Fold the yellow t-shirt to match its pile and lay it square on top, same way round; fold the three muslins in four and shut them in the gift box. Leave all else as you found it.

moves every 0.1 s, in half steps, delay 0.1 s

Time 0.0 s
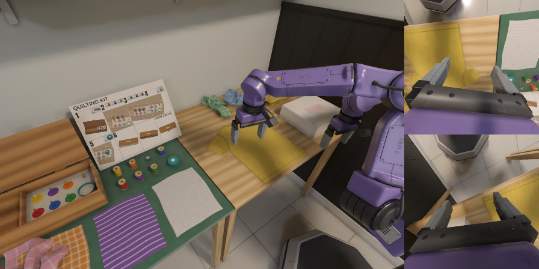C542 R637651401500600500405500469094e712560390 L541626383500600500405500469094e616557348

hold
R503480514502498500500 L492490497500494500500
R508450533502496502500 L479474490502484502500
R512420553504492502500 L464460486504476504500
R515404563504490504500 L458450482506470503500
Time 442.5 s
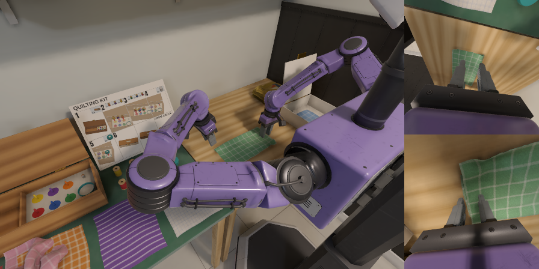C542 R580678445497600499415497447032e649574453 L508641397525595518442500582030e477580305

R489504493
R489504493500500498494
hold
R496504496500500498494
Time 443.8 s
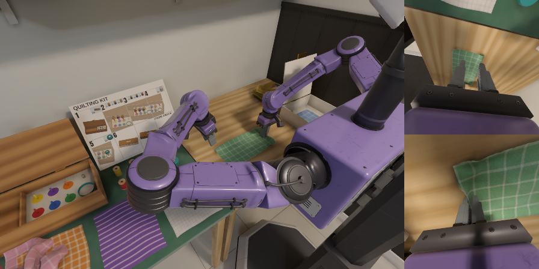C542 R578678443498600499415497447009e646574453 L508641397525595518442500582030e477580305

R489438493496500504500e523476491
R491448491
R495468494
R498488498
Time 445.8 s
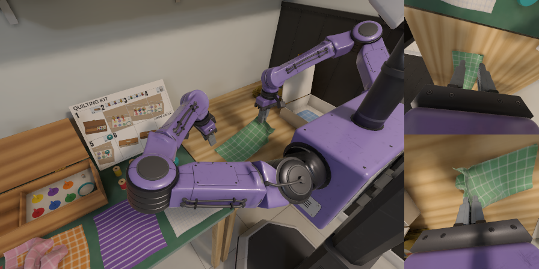C542 R569647437497600498415496447007e648559446 L507641397525595518442500582030e477580305

R500498500
hold
hold
hold
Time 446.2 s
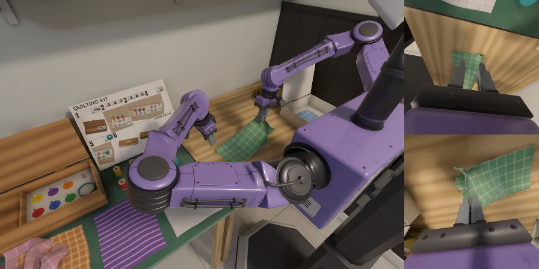C542 R569646437497600498415496447007e648559446 L508641397525595518442500582030e477581305

hold
hold
hold
hold
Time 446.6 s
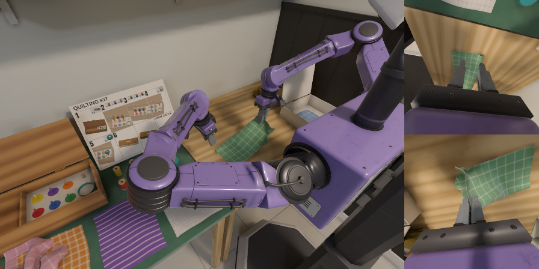C542 R569646437497600498415496447007e648559446 L508641397525595518442500582030e477581305

R493502511500496500500
R484504522500492500500
R477508533500490500500
R478512535500488500500
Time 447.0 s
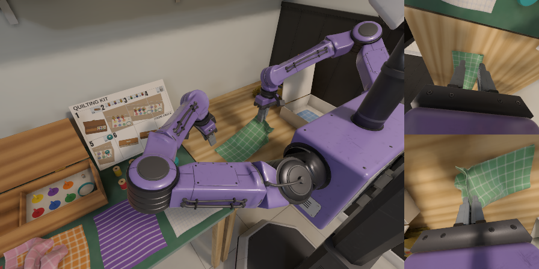C542 R568646438497600498416496446007e647560446 L508641397525595518442500582030e477581305

R480516536500488500500
R484520534500488500500
R487526534502490500500e485528514
R489530531502490500500
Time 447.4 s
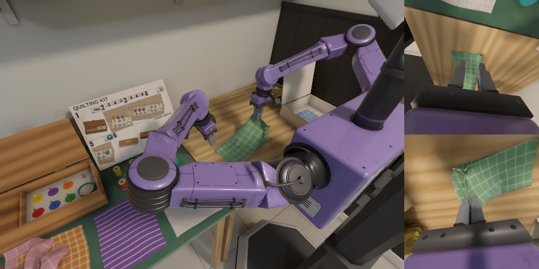C542 R564649444497600497420496440007e643563448 L508641397525595518442500582030e477581305

R489536531502490500500
R491538529500490500500
R495542527500490500500
R499542524500492500500
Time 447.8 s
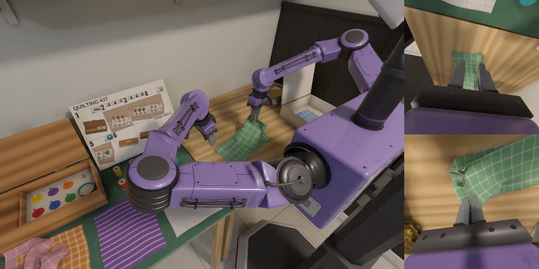C542 R563654448498600498423497436007e642567450 L508641397525595518442500582030e477580305

R504546522500492500500
R508544521500492500500
R507534513
hold
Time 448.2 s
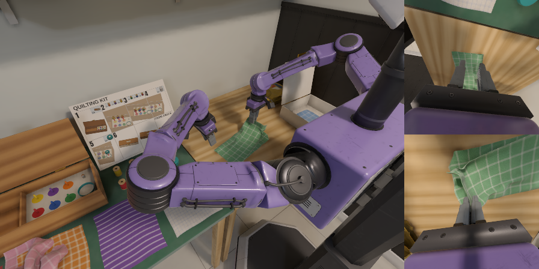C542 R563662452498600497426497433007e641572451 L508641397525595518442500582030e477580305

hold
hold
hold
hold
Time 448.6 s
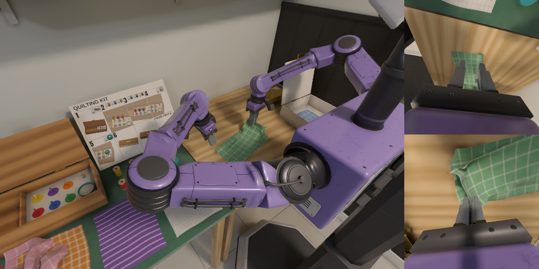C542 R563663453498600497427497432007e641572451 L508641397525595518442500582030e477580305

R506512501500500502500e509512505
R512526503e513520509
R518536502498500502500
R520540502498500502500
R522540500498500502500
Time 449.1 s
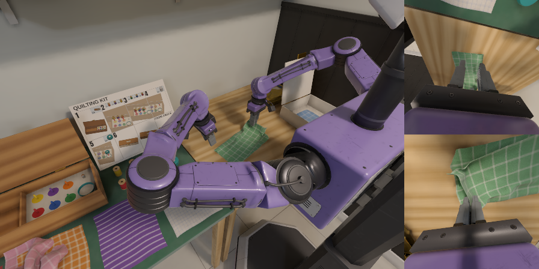C542 R565666453497600497427496432007e642575452 L508641397525595518442500582030e477580305

R524540497498500502500
R524538495498500502500
R523536493498500502500
R517526494498500502500
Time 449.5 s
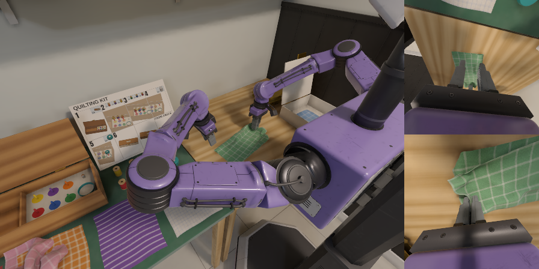C542 R569673453496600496427494432007e645578454 L508641397525595518442500582030e477580305

hold
hold
hold
hold
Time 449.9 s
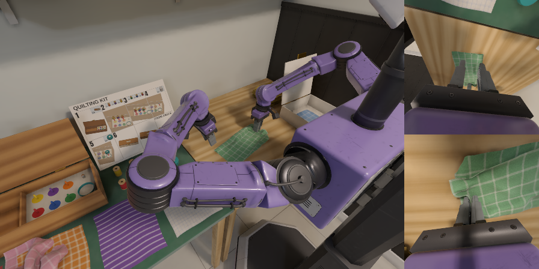C542 R570676452495600495427493432007e646579454 L508641397525595518442500582030e477580305

R500500500500500500537
hold
hold
hold
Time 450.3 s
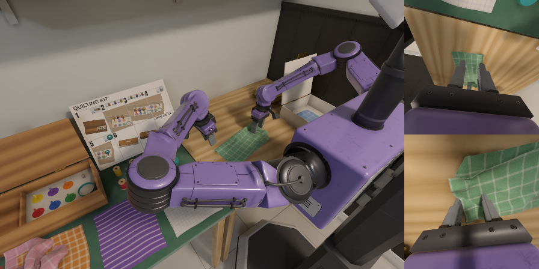C542 R570676452495600495427493432044e646579454 L508641397525595518442500582030e477580305

R502494502
R506486503
R511472507
R517458508498500500500e532486497
R517458508
